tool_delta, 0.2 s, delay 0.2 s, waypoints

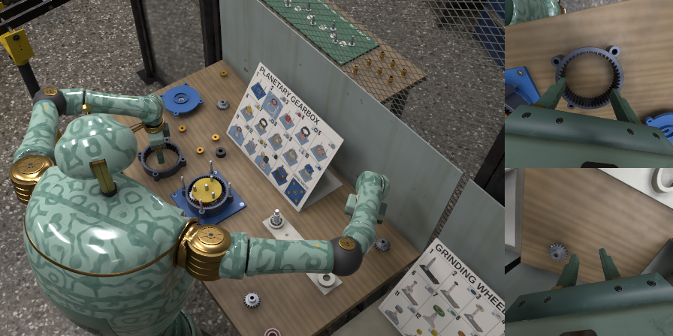R 324 1433 864, -1 100 0, -94 -1 34, 38. L -317 1440 1167, 0 100 1, -23 -1 97, 80. Base. Camera 1511, 0 80 60, 100 0 0

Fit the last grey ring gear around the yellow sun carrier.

R495427515501499503500 L499499501500500500500 B500500500
